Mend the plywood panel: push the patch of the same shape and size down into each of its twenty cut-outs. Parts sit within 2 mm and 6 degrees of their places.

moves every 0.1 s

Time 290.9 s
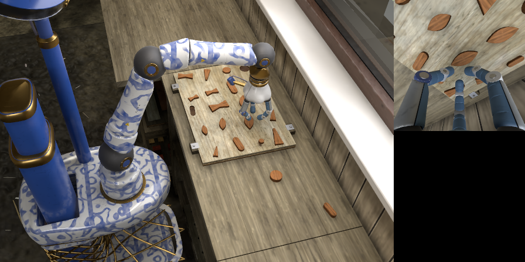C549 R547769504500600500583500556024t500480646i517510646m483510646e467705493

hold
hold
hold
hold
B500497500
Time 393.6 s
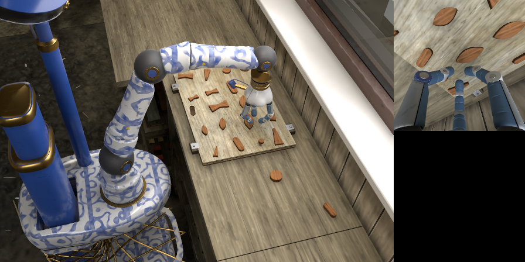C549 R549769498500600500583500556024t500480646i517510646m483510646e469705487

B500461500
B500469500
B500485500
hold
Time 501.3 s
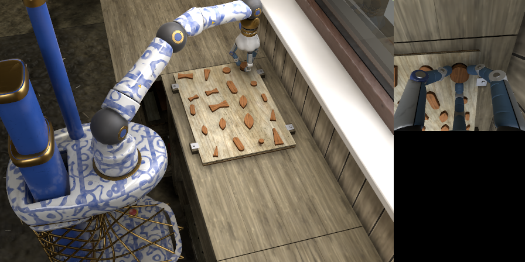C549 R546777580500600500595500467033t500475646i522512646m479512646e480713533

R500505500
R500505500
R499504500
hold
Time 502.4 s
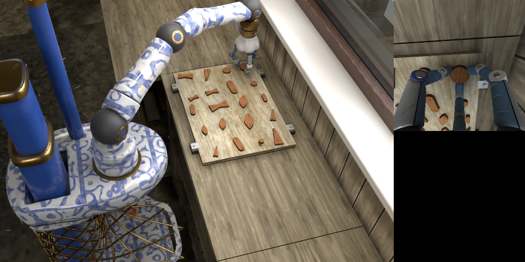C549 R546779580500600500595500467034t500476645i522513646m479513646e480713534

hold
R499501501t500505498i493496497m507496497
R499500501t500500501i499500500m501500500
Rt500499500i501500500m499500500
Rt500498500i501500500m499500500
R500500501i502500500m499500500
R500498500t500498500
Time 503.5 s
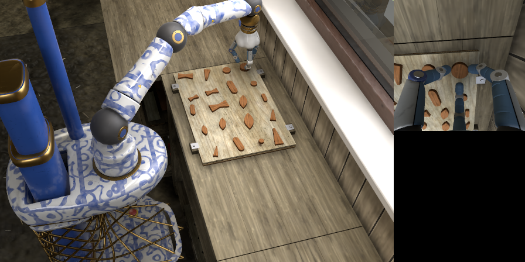C549 R546774580500600501595500467039t500473646i525514646m476514646e480712533

Rt500498500i501501500m498501500
Rt500498501
R500499499t500501501i498499501m501499501
R500498500t500503500i496498500m503498500
R500498500t500505500i496498500m504498500
Rt500505500i495497500m505497500
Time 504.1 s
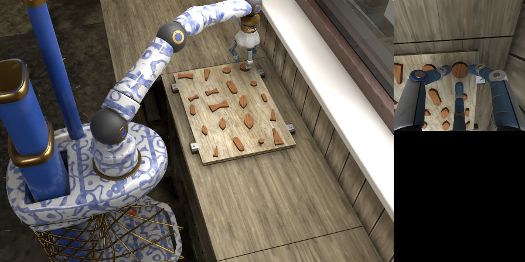C549 R546774580500600500595500467036t500474646i523513647m477513647e480712533

Rt500504500i496498500
R501499500t500505500i496498500m504498500
Rt500505500i495497500m504497500
Rt500504500m504497500
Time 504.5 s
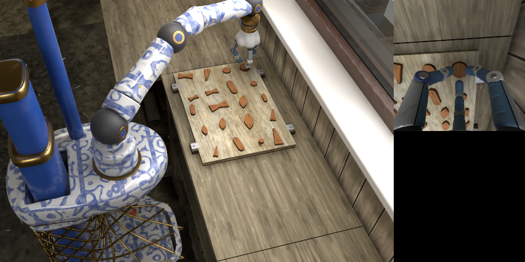C549 R546774580500600500595500467025t500480646i518510647m482511647e481712533

R500501499t500505500i495497500m504497500
Rt500505500i495497500m505498500
Ri495497500m505498500
R500500500t500505500i495497500m505498500
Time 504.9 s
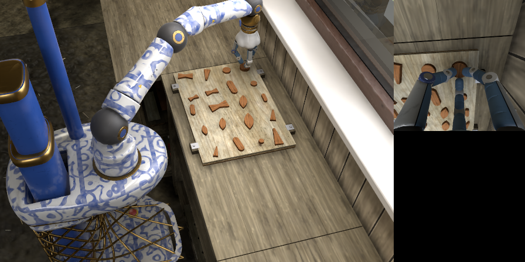C549 R546774580500600500594500467013t500486646i512507647m487508647e481712533

R500501500t500505500i495497500m505497500
Rt500505500i495497500m505497500
R500502500t500505500i495497500m505497500
R500506500t500505500i495497499m505497499
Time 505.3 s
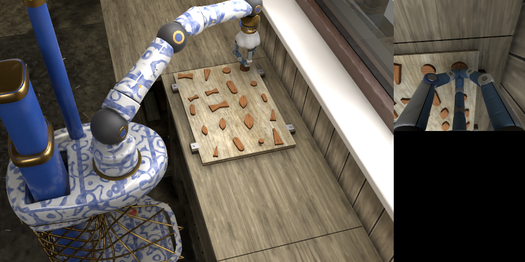C549 R546774580500600500594500467001t500491647i507504647m492505647e481712533

R500510500t500503500i498499499m503498499
R500512500t500504498i493496496m506496497
R500516500t500507496i490494495m509495495
R500518500t500512493i483490490m516491490
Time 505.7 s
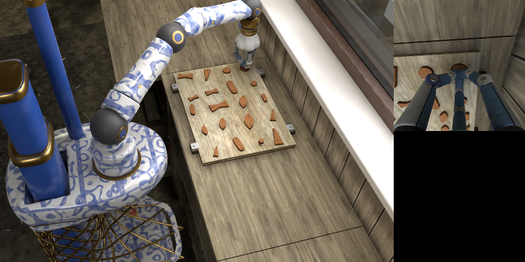C549 R546777580501600501595500467000t500493647i506503647m494504647e480713533

R500520500t500516491i479488486m520488486
R499521500
R500520500
hold
hold
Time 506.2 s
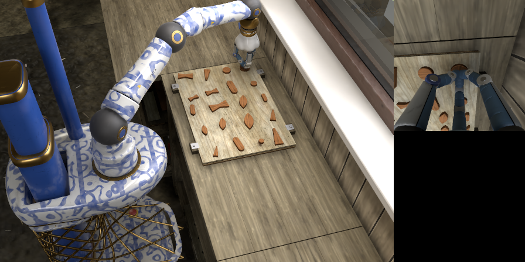C549 R546777580501600501595499467000t500494646i505503646m494504646e480712533

R500502500t500510494i485491490m515491490
R500484500t500491500i504502498m496502498
R498467498t500473501i526515501m475515501
R496459494t500469501i533519501m467519501
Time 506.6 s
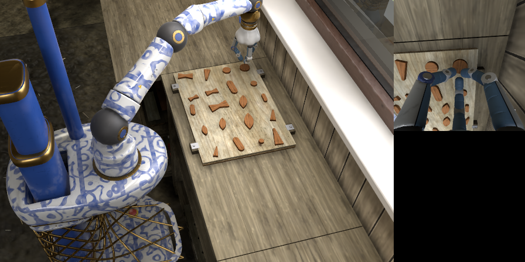C549 R546768580500600501595500467024t500478647i517509646m483510646e481711532

R492457490t500470500i529517501e491481495
R486455486499500500500
R479456482
R477461478t500498500
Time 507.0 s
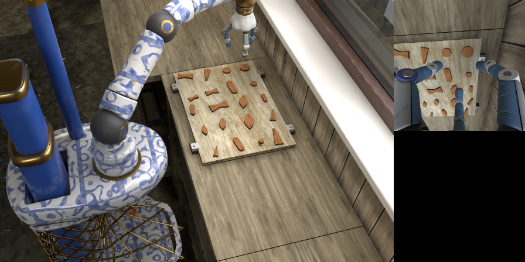C549 R539749573500600500594500467073t500455646i539522646m461522647e474699529

R478468477
R480475479
R485484485
R490491490
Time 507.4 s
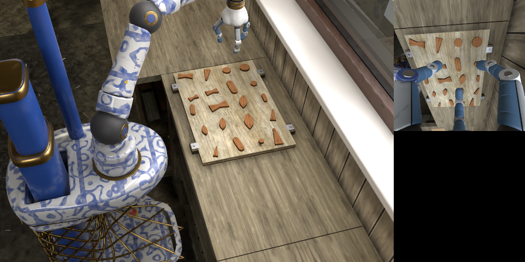C549 R531740566500600501594500467074t500455646i539522646m461522647e463687523

R495497495
hold
R500500500
hold
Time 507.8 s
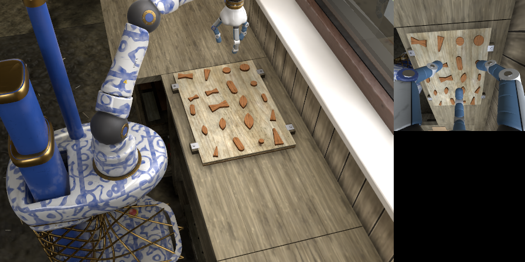C549 R530739564500600500594500467074t500455646i539522646m461522647e462686522

hold
hold
hold
hold
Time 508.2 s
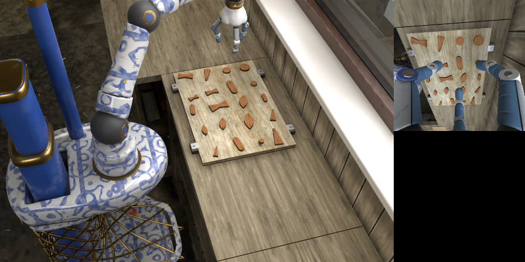C549 R530740564500600500594500467074t500455646i539522646m461522647e462686522

hold
hold
hold
hold
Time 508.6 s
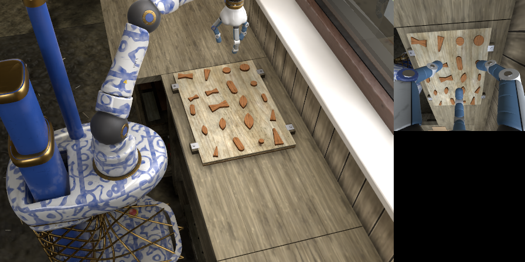C549 R530740564500600500594500467074t500455646i539522646m461522647e462686522

done
